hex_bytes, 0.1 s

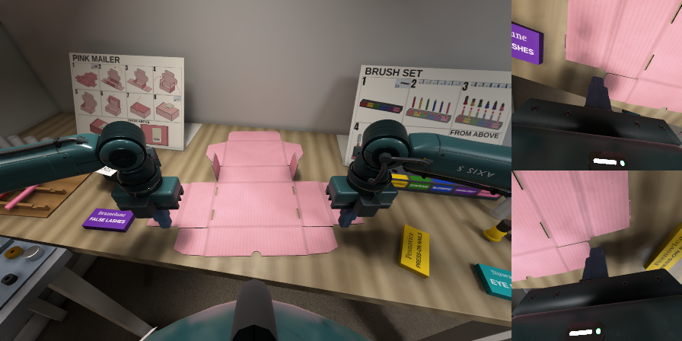R 199 394 268, -1 100 1, 100 1 2, 0. L -203 395 267, 1 100 1, 100 -2 2, 0. Base. Head 0 42. Camera 1219, 0 67 74, 100 0 0

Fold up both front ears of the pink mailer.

7D680B86A800800800FFB7D57F48718077F57FFFFF800800800800800
